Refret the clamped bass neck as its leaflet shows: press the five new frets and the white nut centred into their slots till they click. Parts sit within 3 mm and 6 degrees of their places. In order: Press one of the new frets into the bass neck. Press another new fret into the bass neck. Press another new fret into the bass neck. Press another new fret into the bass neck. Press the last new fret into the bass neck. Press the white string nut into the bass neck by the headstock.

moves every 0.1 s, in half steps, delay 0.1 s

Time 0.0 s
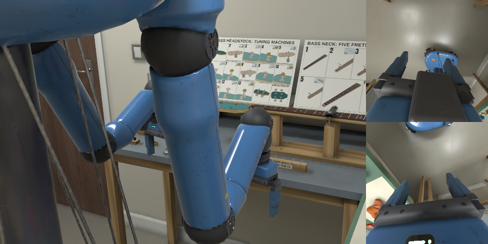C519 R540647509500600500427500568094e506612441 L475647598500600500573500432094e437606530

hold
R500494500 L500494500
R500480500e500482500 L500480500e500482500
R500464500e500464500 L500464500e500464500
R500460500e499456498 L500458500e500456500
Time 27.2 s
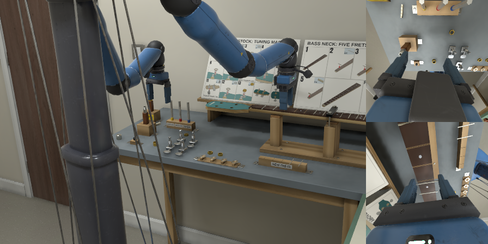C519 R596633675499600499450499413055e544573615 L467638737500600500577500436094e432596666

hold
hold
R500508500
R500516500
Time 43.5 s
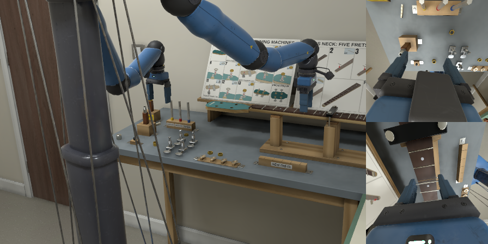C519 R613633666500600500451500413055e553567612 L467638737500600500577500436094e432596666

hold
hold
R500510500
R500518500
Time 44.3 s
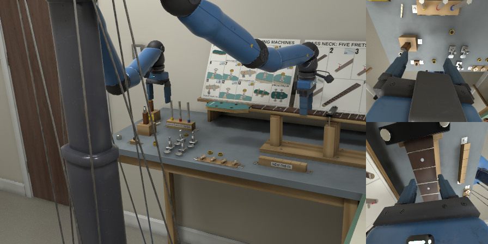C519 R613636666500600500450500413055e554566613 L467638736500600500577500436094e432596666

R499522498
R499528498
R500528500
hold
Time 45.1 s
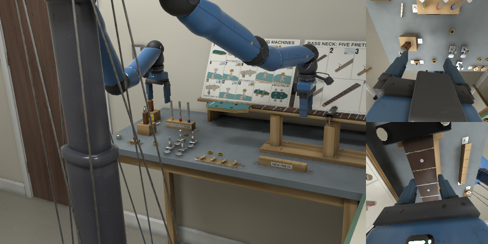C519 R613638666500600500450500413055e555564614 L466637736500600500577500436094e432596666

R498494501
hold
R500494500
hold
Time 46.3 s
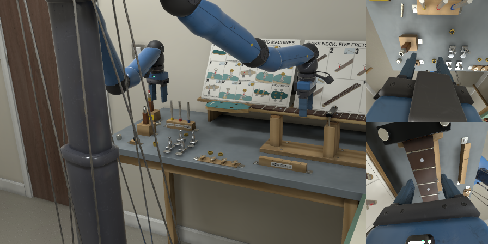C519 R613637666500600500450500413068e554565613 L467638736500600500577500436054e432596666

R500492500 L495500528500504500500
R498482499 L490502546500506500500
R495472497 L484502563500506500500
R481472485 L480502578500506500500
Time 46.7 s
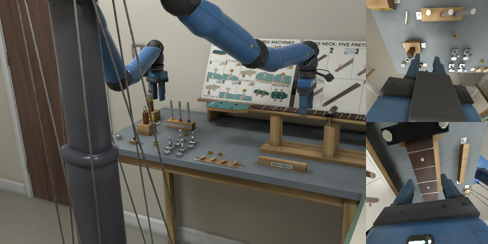C519 R613635666500600500450500413068e554566613 L466638743500600500575500434036e433594671

R464478467 L479502587502506499500
R447490451 L478502591502504499500
R438502443 L479506587502504499500
R435508439 L485522564502506499500
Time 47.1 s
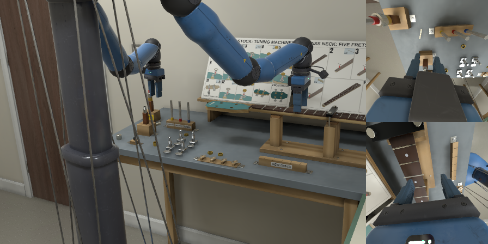C519 R606630660500600500450500413068e546578606 L461639761500600500572500431036e435584686

R437508439 L490538540502506499500
R441508444 L495538520502506499500
R446508449 L500528506
R458506460 L501514498500502500500
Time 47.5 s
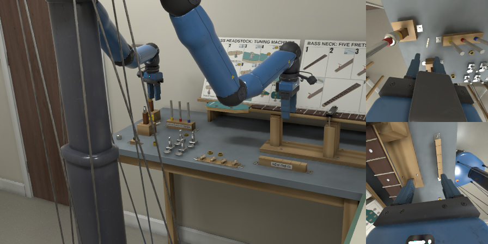C519 R592632647501600500450501413068e534591595 L459645772500600500569500427036e436575696

R471504471 L501504498
R484502486 L500500500
hold
hold
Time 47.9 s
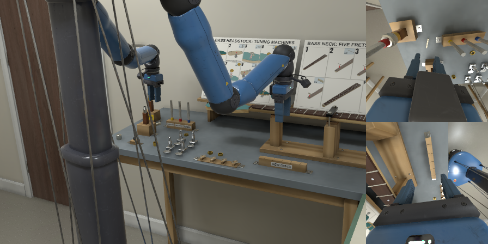C519 R585633641500600500450500413068e528596589 L459647772500600500568500427036e436575697

hold
R499500498
R499508498e500508500 L499508498e499510498
R499522498e500524500 L499522498e499526498
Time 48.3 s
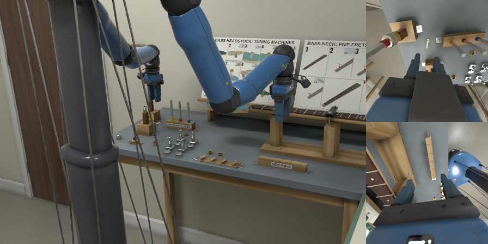C519 R585633641500600500450500413068e528596589 L459648772500600500568500427036e436575697

R500538500e500538500 L500538500e500538500
R500548500e499544498 L501548502e501542502
R501552502e498544499 L501552502e501542502
R500548500e500542500 L500548500e500542500
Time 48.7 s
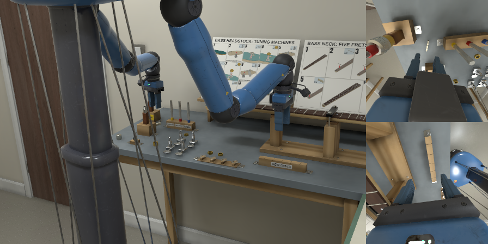C519 R585642641500600500450500413068e528603589 L459657772500600500568500427036e436582697

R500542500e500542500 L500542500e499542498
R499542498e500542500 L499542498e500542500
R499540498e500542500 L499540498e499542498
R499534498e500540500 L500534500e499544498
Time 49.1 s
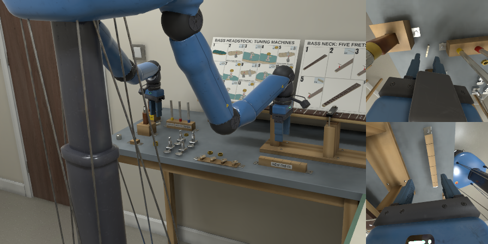C519 R585652641500600500450500413068e527613589 L459667772500600500568500427036e436591697

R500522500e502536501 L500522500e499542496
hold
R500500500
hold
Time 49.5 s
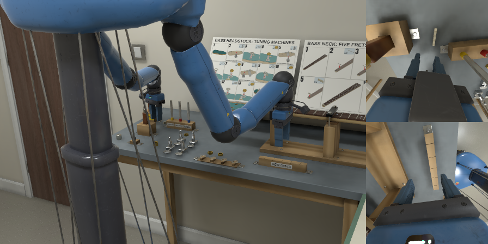C519 R585656641500600500450500413068e528620589 L459671772500600500568500427036e436599696

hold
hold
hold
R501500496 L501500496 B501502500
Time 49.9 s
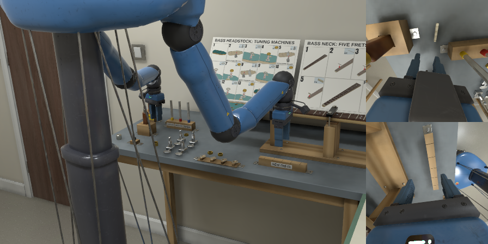C519 R585656641500600500450500413068e528619589 L459671772500600500568500427036e436599696

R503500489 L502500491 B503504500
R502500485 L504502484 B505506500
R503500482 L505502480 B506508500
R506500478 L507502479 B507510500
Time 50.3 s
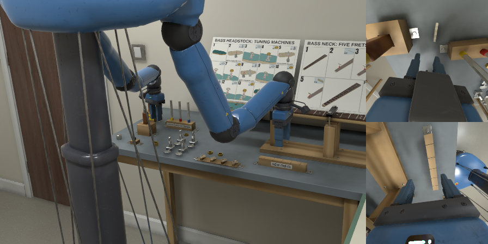C519 R585656640500600500450500413068e527620590 L459671771500600500568500427036e435601696

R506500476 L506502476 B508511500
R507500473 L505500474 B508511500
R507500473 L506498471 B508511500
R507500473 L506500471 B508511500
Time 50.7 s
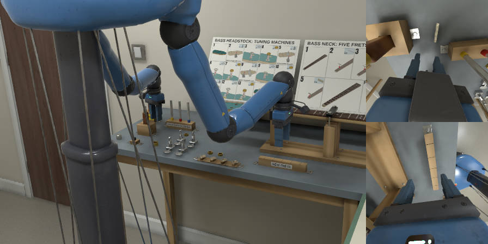C519 R585656641500600500450500413068e525621593 L459671772500600500568500427036e433606696

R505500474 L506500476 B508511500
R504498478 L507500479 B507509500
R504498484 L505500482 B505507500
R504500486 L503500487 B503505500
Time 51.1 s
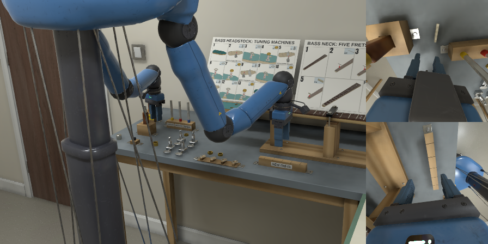C519 R585656641500600500450500413068e523622596 L459671772500600500568500427036e431610697

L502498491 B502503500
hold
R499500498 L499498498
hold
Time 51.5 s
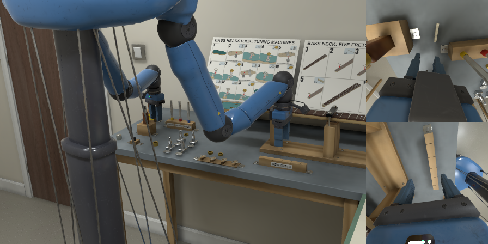C519 R585656641500600500450500413068e523622597 L459671772500600500568500427036e431611697

hold
hold
L513500509500496500486
L528500517500492500500
L541498528500490500500
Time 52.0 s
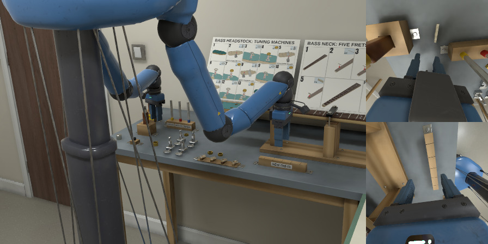C519 R585656641500600500450500413068e522622597 L460671772500600500569500428036e431610698

L549502534500490500500
L546514531500490500500
L533528522502492499500
L518526512502496499500
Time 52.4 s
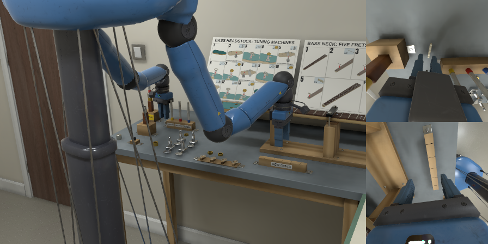C519 R585656641500600500450500413068e522622597 L469672778500600499574500432022e438601707

L503518503
L498508501
hold
hold
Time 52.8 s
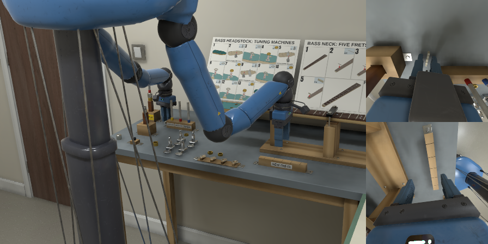C519 R585656641500600500450500413068e522622597 L472677780500600500576500435022e440596710

hold
L499500498500500500478
hold
hold
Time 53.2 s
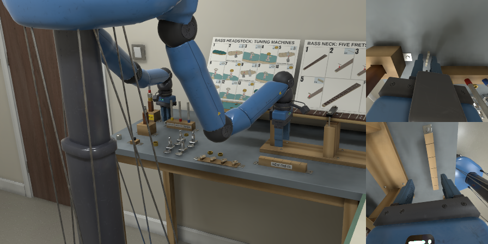C519 R585656641500600500450500413068e522622597 L472677780500600500576500435022e440597710

hold
hold
hold
L500492500
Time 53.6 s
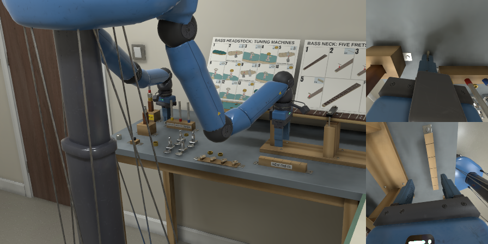C519 R585656641500600500450500413068e522622597 L472677780500600500576500435004e440597710

L500476500
L500456500
L500436500
L507418494
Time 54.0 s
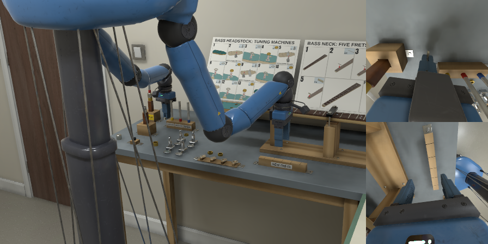C519 R585656641500600500450500413068e522622597 L472670780500600500576500435004e440599708

L517408485
L534410472
L553422458
L565432449
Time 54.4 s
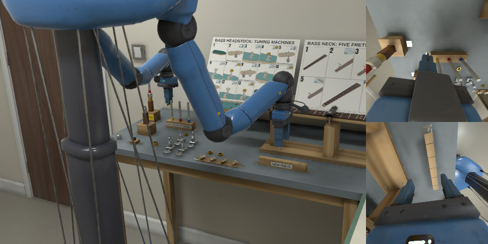C519 R585656641500600500450500413068e522622597 L477651776500600501576500435004e441601705

L569440443
L573450440498498501500
L576458439498496501500
L580466438500494500500
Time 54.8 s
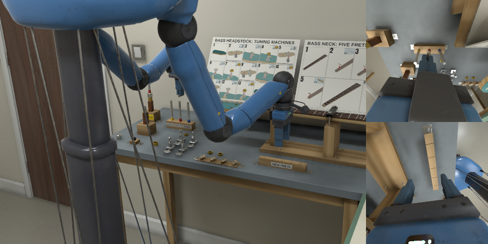C519 R585656641500600500450500413068e522622597 L493639763500600500576500435004e448602700

L582474438500494500500
L584480437499496498500
L584484437499496498500
L584486435500496500500
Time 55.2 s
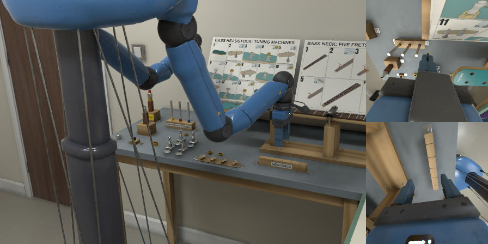C519 R585656641500600500450500413068e522622597 L511633749500600500579500438004e457600695

L581486432500496500500
L577490427500496500500
L575494425499494498500
L572496424
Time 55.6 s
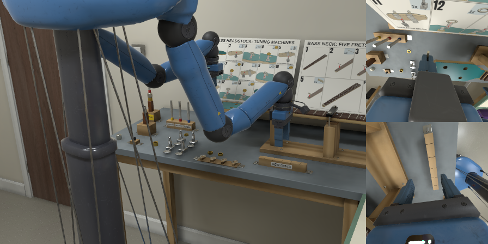C519 R585656641500600500450500413068e522622597 L528631733500600501581501441004e466597689

L572498422498496501500
L572498422500494500500
L572500422499496498500
L572500422499496498500
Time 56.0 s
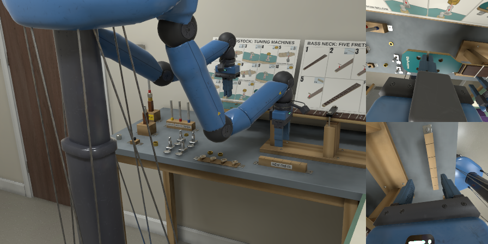C519 R585656641500600500450500413068e522622597 L542631718499600500583501444004e475594681

L573498421500496500500
L567498429500496500500
L556498439499496498500
L541498455499494498500
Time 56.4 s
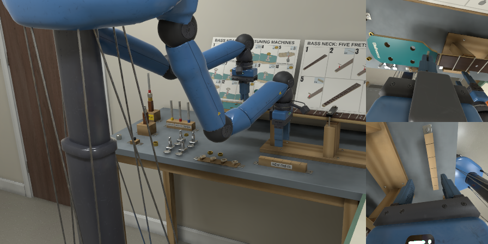C519 R585656641500600500450500413068e522622597 L559631699499600500585501447004e485586673

L527498470499494498500
L514498484
L505500495
hold
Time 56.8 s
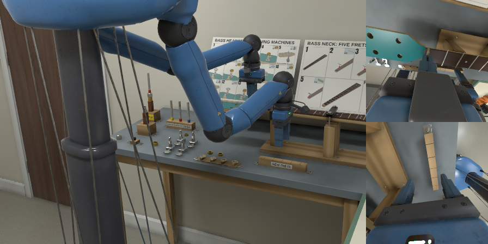C519 R585656641500600500450500413068e522622597 L565630693500600500586500450004e489581670

L500500500
hold
hold
L498506501
